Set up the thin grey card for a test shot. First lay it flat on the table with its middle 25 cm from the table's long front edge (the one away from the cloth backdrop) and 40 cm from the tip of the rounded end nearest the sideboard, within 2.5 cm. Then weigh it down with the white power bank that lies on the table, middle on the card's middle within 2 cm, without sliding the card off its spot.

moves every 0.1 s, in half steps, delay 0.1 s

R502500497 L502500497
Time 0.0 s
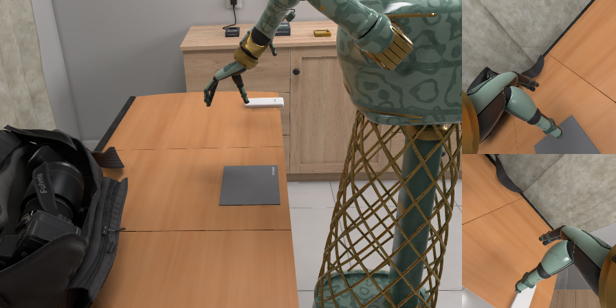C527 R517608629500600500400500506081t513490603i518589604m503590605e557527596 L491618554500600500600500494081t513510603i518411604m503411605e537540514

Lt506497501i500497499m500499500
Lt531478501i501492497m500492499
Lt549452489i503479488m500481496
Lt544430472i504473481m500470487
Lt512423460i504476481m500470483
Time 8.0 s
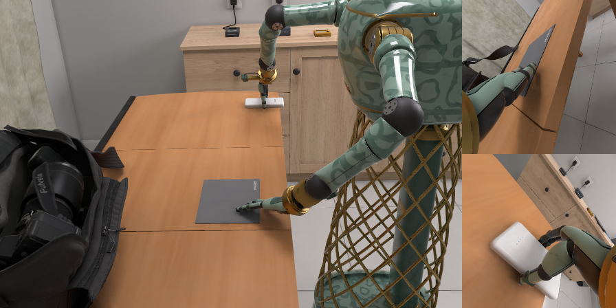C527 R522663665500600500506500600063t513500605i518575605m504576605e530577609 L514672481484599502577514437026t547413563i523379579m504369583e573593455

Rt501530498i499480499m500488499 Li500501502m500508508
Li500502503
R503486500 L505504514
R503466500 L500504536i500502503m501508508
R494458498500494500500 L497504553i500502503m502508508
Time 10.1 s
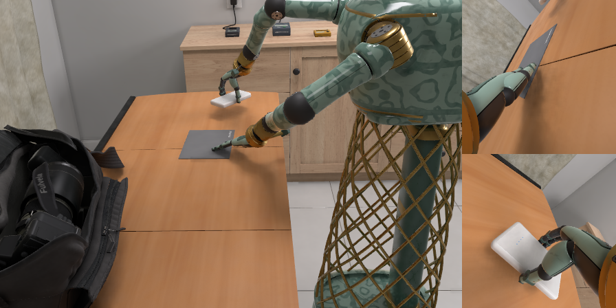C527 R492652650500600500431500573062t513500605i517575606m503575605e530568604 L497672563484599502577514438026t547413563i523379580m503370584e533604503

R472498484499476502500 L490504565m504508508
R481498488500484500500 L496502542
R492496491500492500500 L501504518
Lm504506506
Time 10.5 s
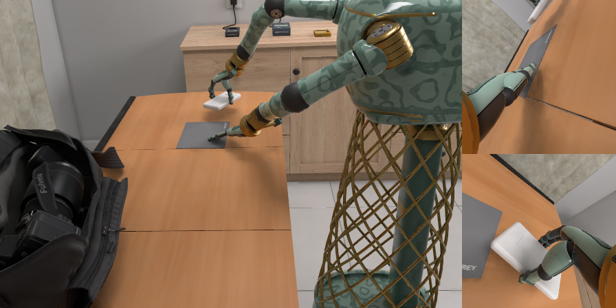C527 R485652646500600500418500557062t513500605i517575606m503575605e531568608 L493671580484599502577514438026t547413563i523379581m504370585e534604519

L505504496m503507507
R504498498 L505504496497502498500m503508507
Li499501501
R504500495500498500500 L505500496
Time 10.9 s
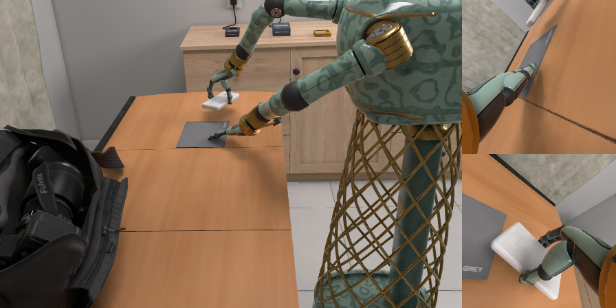C527 R483651646500600500417500555062t513500605i517575606m503575605e531568608 L493671582484599502577514438025t547413563i523379581m504371586e534604520

R499498482500492500500 L506478495
R492498461502486501500e497506478 L506454489
R485496441502480501500e497506468 L504444462i500499499m500501502
R482496425500474500500e499502474 L505444434m497495496
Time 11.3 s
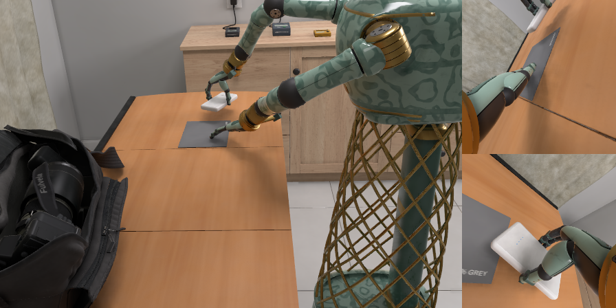C527 R482652642500600500414500550062t513500605i517575606m503575605e530568605 L493666582485599502577513437021t547413563i522380582m507378592e531601517

R479496419500472500500e498504483 L506456414m497494494
R478496420499472502500e498506486 L504472402m498495495
R478498423499472502500 L503478397m499497497
R478500423500472500500 L503478397e517474412
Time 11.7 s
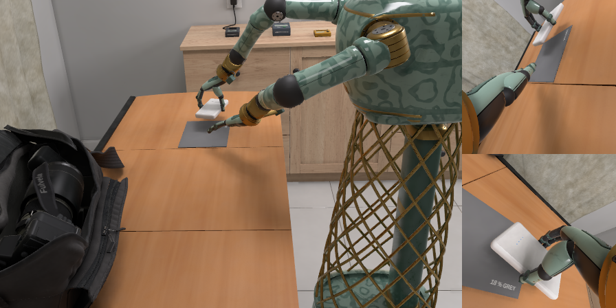C527 R476651627500600501406500534062t513500605i517575606m503575605e530568598 L494657567485599502577513437024t547413563i522379581m504373588e528594498

R481508430500474500500 L504480400e526476417
R485518438499476502500 L504482402e530472425
R493526460499484502500 L504484422e527472442
R502526481 L503488447e518482466
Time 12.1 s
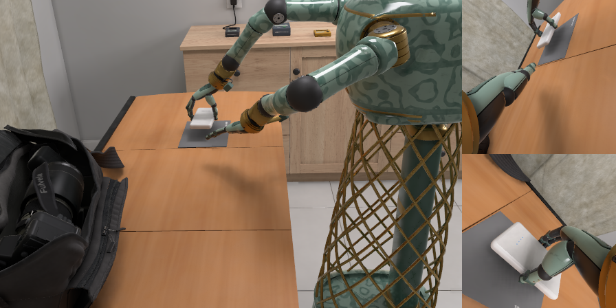C527 R470653610500600501401500512062t513500605i517575606m503575605e530571597 L494652542485599502576513437025t547413563i522379581m504371586e534588479

R508516496497498500500 L503496472
hold
R510500503500500500500
hold
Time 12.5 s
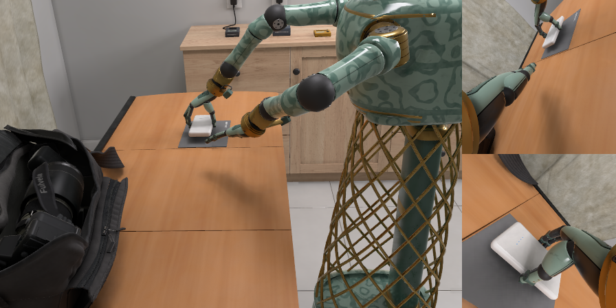C527 R469657607500600500400500508062t513500605i517575606m503575605e530574598 L494651535485599502577513437025t547413563i522379581m504371586e538585473

hold
hold
hold
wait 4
R516510499500498500500
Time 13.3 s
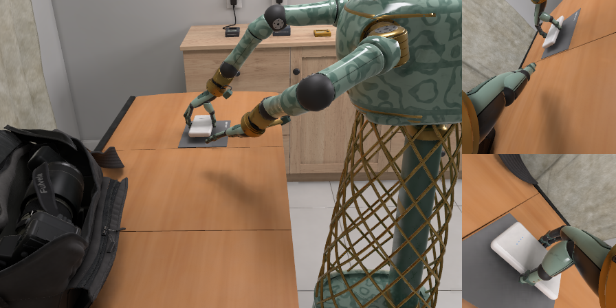C527 R469657607500600500400500509062t513500605i517575606m503575605e530575598 L494651535485599501577512437025t547413563i522379581m504371586e537585473

R518522499
R516522499
R513516500 L503500500
hold
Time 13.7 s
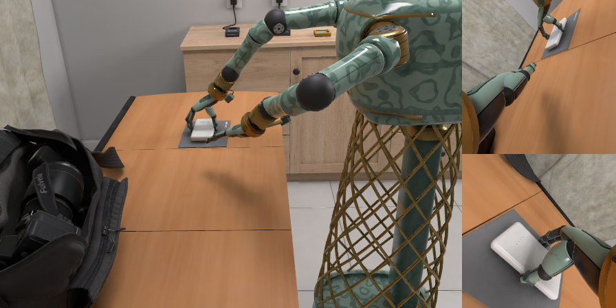C527 R470661607500600500400500508062t513500605i517575606m503575605e530578597 L494651535485599501577512437025t547413563i522379581m504371586e537585473

R510500500
R510500500
Rt500530497
R510502500500498500500t500523499i500485499m500492499
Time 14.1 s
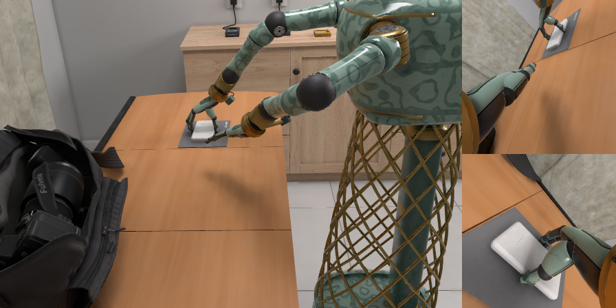C527 R470662607500600500400500508062t513500605i517575606m503575605e530579598 L494651535485599501577513437025t547413563i522379581m504371586e537585473

Rt500508501i500495500m500497500
R510502500t500499500i500501500m500501500
Rt500498500i500502500m500502500
R510500500t500498500i500504500m500504500
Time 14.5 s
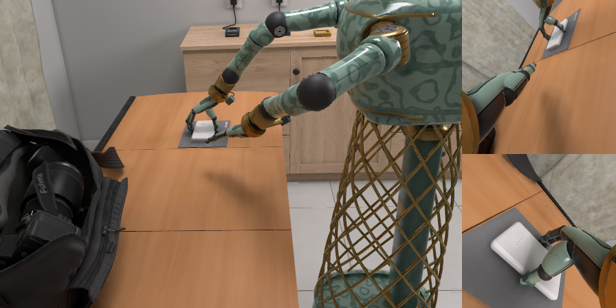C527 R470662607500600500400500507065t513498605i517576606m503576605e530579598 L494651535485599501577513437025t547413563i522379581m504371586e537585473

Rt500497500i500504500m500505500
R510494500t500493499i500509500m500513500
R510472500t500493499m501514500
R512446501i500507499m500510500 L504498501
R521426506i500503499m500503500
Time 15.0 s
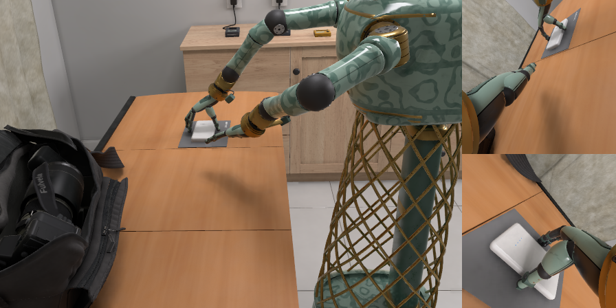C527 R470660607500600500400500507081t513492604i517586605m503588605e530576597 L494651535485599501577512437025t547413563i522379581m504371586e537585473

R534414511m500499500
R551418519
R562430527i500501500e522424501
R556450525e519440517
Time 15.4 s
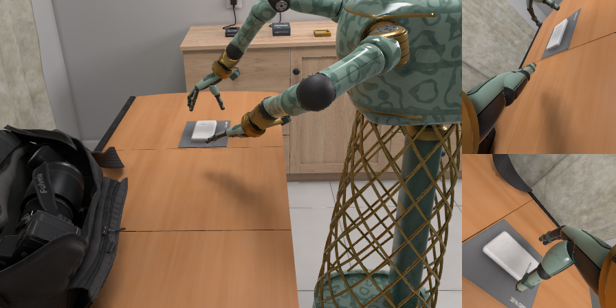C527 R475642610500600500400499507081t512490603i518588604m503590605e533559593 L494651535485599501577513437025t547413563i522379581m504371586e538585473

R539468518e514462518
R523486510e506484512
Re501498508
hold
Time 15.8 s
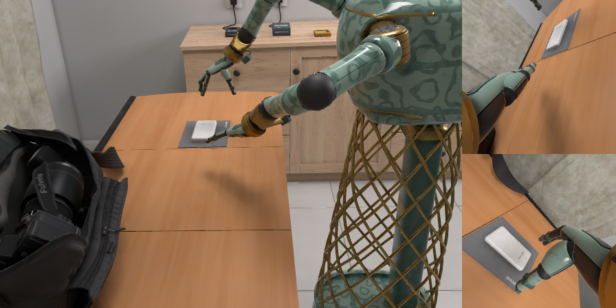C527 R483633614500600500400500507081t512490603i518588605m503590605e536549595 L494651535485599501577512437025t547413563i522379581m504371586e537585474

hold
hold
hold
R506500499
hold
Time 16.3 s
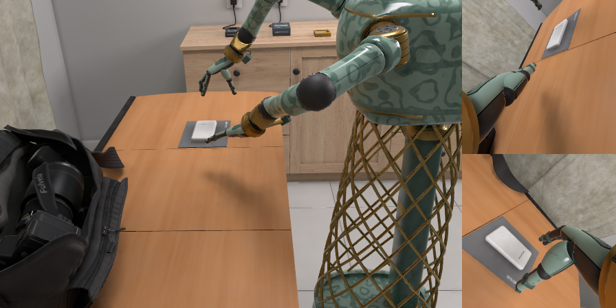C527 R483633614500600500400500507081t512490603i518588605m503590605e537549595 L494651535485599501577512437025t547413563i522379581m504371586e537585473

R506502499
hold
hold
R504500501
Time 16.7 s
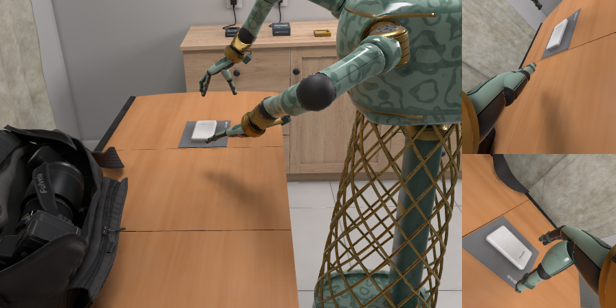C527 R484634614500600500400500507081t512490603i518588605m503590605e537549594 L494651535485599501577512437025t547413563i522379581m504371586e537585473

hold
hold
hold
hold
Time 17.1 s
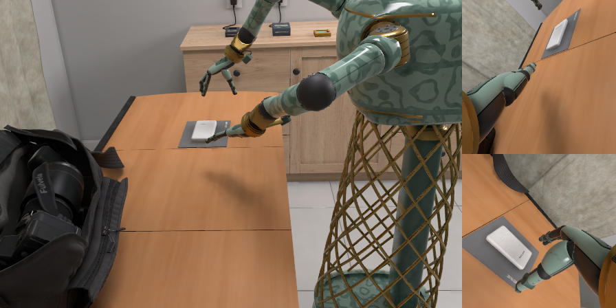C527 R484633614500600500400500507081t512490603i518588605m503590605e537548595 L494651535485599501577512437025t547413563i522379581m504371586e537585473

hold
hold
hold
hold
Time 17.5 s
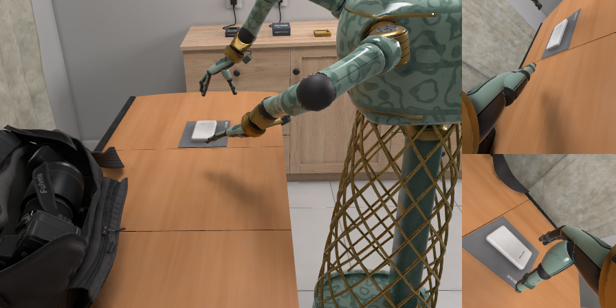C527 R484633614500600500400500507081t512490603i518588605m503590605e537548595 L494651535485599501577512437025t547413563i522379581m504371586e537585473

done
